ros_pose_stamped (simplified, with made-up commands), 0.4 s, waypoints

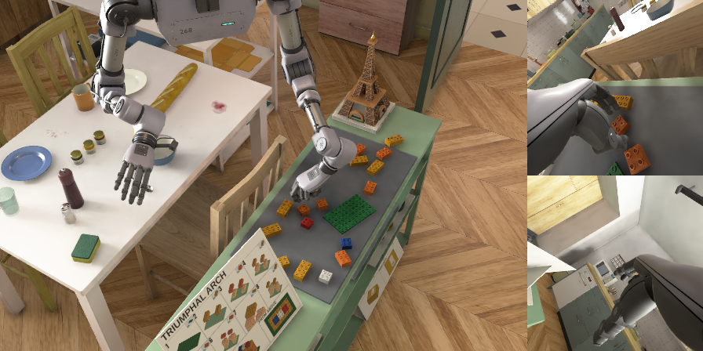R 454 -291 1193, 54 -45 -71, 79 -1 61, 96, tips 15 -12 123, 26 105 124, 5 106 125, -16 106 122, -40 102 103. L 301 241 861, 0 0 -100, 0 100 0, 48, tips 15 -15 124, 23 -78 125, 5 -78 125, -11 -40 66, -27 -38 59. Base. Camera 1556 -209 2356, -67 16 -72, 26 97 -3
right_pose: {position: {x: 0.4536, y: -0.2912, z: 1.1934}, orientation: {x: 0.707, y: 0.597, z: 0.066, w: 0.375}}
right_gripper: {position: 0.0960}
right_thumb: {thumb_x: 0.0150, thumb_y: -0.0120, thumb_z: 0.1231}
right_index: {index_x: 0.0259, index_y: 0.1054, index_z: 0.1244}
right_middle: {middle_x: 0.0050, middle_y: 0.1063, middle_z: 0.1253}
right_ring: {ring_x: -0.0161, ring_y: 0.1062, ring_z: 0.1217}
right_little: {little_x: -0.0397, little_y: 0.1020, little_z: 0.1032}
left_pose: {position: {x: 0.3005, y: 0.2408, z: 0.8615}, orientation: {x: 0.000, y: 1.000, z: 0.001, w: 0.001}}
left_gripper: {position: 0.0479}
left_thumb: {thumb_x: 0.0147, thumb_y: -0.0154, thumb_z: 0.1243}
left_index: {index_x: 0.0233, index_y: -0.0781, index_z: 0.1253}
left_middle: {middle_x: 0.0050, middle_y: -0.0784, middle_z: 0.1250}
left_ring: {ring_x: -0.0113, ring_y: -0.0402, ring_z: 0.0661}
left_little: {little_x: -0.0270, little_y: -0.0376, little_z: 0.0595}
base: {forward: 0.0000, left: 0.0000, turn_left: 0.000}

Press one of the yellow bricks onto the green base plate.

right_pose: {position: {x: 0.4535, y: -0.2910, z: 1.1933}, orientation: {x: 0.707, y: 0.597, z: 0.066, w: 0.374}}
left_pose: {position: {x: 0.2927, y: 0.1979, z: 0.8684}, orientation: {x: 0.221, y: 0.975, z: 0.002, w: 0.000}}
left_gripper: {position: 0.0478}
left_thumb: {thumb_x: 0.0144, thumb_y: -0.0150, thumb_z: 0.1243}
left_index: {index_x: 0.0236, index_y: -0.0786, index_z: 0.1254}
left_middle: {middle_x: 0.0050, middle_y: -0.0788, middle_z: 0.1252}
left_ring: {ring_x: -0.0113, ring_y: -0.0405, ring_z: 0.0664}
left_little: {little_x: -0.0270, little_y: -0.0379, little_z: 0.0598}
base: {forward: 0.0000, left: -0.0001, turn_left: 0.000}
